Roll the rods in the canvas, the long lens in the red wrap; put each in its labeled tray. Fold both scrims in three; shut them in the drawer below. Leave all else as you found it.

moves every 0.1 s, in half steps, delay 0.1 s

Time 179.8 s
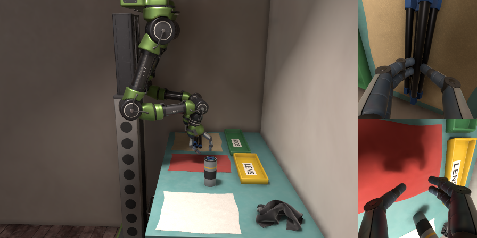C517 R533652618541591498591459495045t500468645i512530646m488530647e444589595 L526664706530596499405530506010t500513645i512487646m488487646e445587725

hold
Lt500491496i500508497m500509496
Lt500497499i500503499m500503499
Lt500501500i500499500m500499500
Lt500502500i500498500m500498500
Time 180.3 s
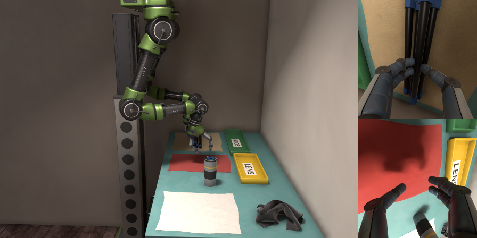C517 R533652618541591498591459495045t500468645i512530646m488530647e444589595 L526664706530596499405530506012t500515645i512486646m488486647e445587725

Lt500503500i500496500m500497500
Lt500503500i500496500m500496500
hold
Lt500502500i500498500m500497500
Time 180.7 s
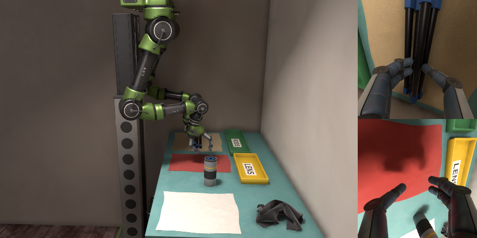C517 R533652618541591498591459495045t500468645i512530646m488530647e444589595 L526664706530596499405530506018t500518645i512482646m488482647e445587725

Lt500502500
Li500499500
hold
hold
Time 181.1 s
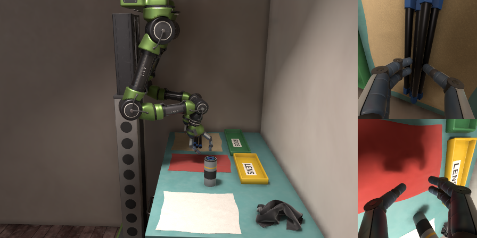C517 R533652618541591498591459495045t500468645i512530646m488530647e444589595 L526664706530596499405530506022t500520645i512481646m488481647e445587725

Li500499500
R500496500 L500494500
R500482500e500484500 L500482500e500484500
R500464500e500466500 L500464500e500466500
R500446500e500450500 L500446500e500450500
R500436500e500446500 L500436500e500444500
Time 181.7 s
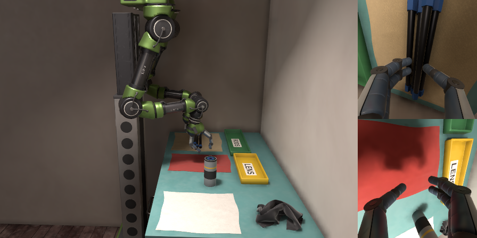C517 R533647618541591498591459495045t500468645i512530646m488530647e444585595 L526659706530596499405530506022t500520645i512480646m488481647e444582725

R500438500e500446500 L498438500e500444500
R500442500e500446500 L498442500e500446500
R498448500e500446500 L500448500e500448500
R500460500e500448500 L500460500e504450499
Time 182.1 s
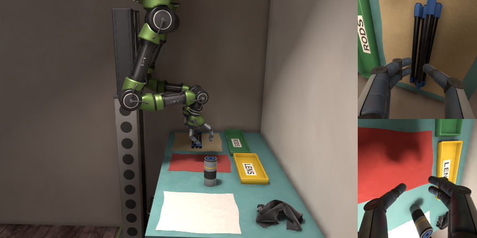C517 R533637618541591498591459495045t500468645i512530646m488530647e444576595 L526649706530596499405530506022t500520645i512480646m488481647e444573725

R500476500e500464500 L500476500e504466499
hold
R500498500
hold
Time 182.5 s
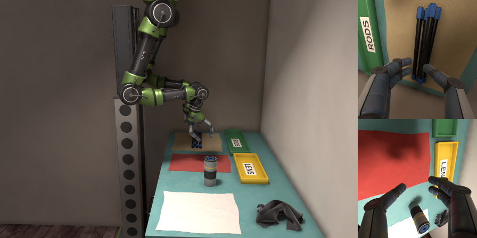C517 R533634618541591498591459495045t500468645i512530646m488530647e444571595 L526646706530596499405530506022t500520645i512480646m488481647e445569725

hold
B499500502
B496502512
B491505529
B486508546
B482510558
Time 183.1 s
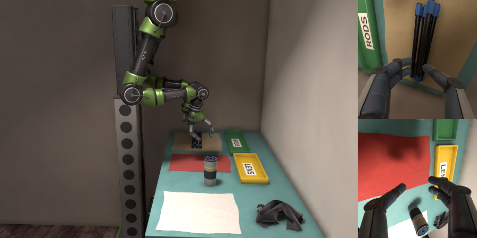C517 R534634623541591500591459500045t500468645i512530646m488530647e445571596 L522646711529596500404529501022t500520645i512480646m488481647e437569726

B481510561
B482509557
B486507545
B491505527
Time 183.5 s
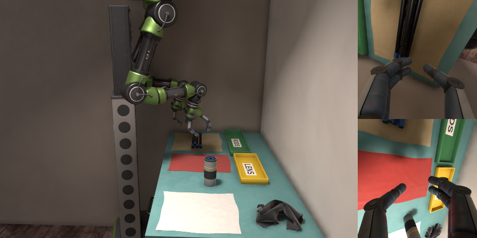C517 R531633641541591507590459515045t500468645i512530646m488530647e449571598 L504646725529595505406530485022t500520645i512480646m488481647e419569725

hold
hold
hold
hold
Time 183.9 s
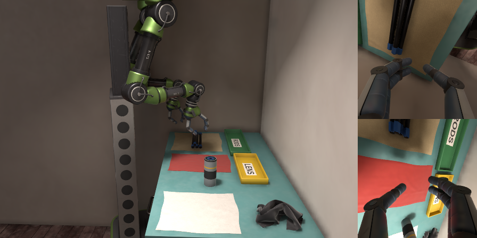C517 R530634643540591508589459518045t500468645i512530646m488530647e449571598 L501646727529595506406530482022t500520645i512480646m488481647e417569724

hold
hold
hold
hold
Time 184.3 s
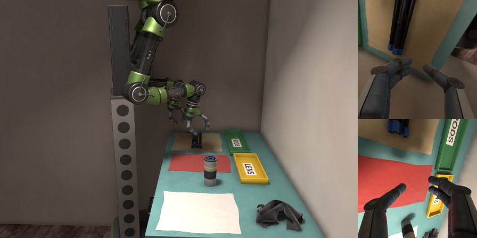C517 R530634643540591508589459518045t500468645i512530646m488530647e449571598 L501646727529596506406530482022t500520645i512480646m488481647e417569725

hold
R507504509499502502500t500503500i500497500m500496500 L514500502500502500500t500504500i500496500m500496500
R513508521500504504500t500505500i500495500m500495500 L531500504499504502500t500505500m500495500
R526516541499506508500t500505500m500495500 L558502507499508502500m500496500
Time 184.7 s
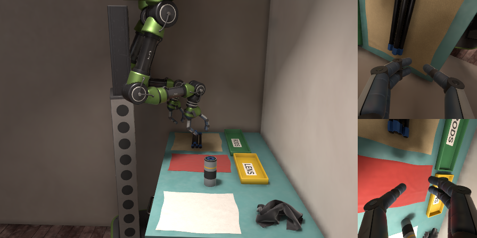C517 R531634644540591508590459517043t500470645i512529646m488529647e451572599 L502646727529595506406530482026t500522645i512479646m488479647e419570724

R536524554499510513500t500502500i500499500m500499500 L580504510500510504500i500498500
R545532564498512514500t500506499i500496500m500495499 L598506510500512504500
R548536568498512514500t500502500i500498500m500498500 L602508510500512504500
R547538565498512514500t500506499i500496499m500495499 L603512508498514504500
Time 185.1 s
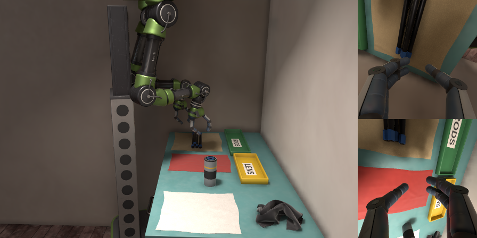C517 R536638653534594505593465512033t500475645i512525646m488524646e464577605 L515646728527596504405528488031t500525645i512476646m488476647e434575724

R545538562498512514500t500499500i500499500m500501500 L599514507498514504500
R544540562500512515500m500501500 L595514505500514504500
R543542559500512515500i500501501 L594516504500512504500
R543544557500512515500 L597520502501512509500
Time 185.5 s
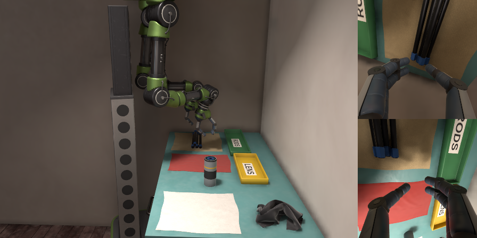C517 R544645663526597502596474506031t500476645i512523646m488523646e478579615 L532649729525597501403525495032t500525645i512476646m488476647e452579725

R546546556500512515500 L601524501499510513500
R550550556500512520500 L605532498499510517500
R550554556502512522500 L603540498500510520500
R545554547502510522500 L588546496500510520500
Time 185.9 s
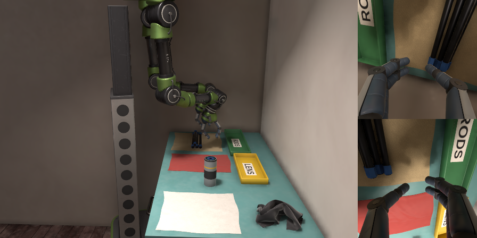C517 R552654673516599500599484499032t500475645i512524647m488524646e494578626 L549654730517598500402517501032t500525645i512476646m488476647e476578726

R533550535500510520500 L568544498500508520500
R519544521502506516500 L542542498501506518500
R509536510502504512500 L520536498500502515500
R503526503501500507500 L507528499500500511500
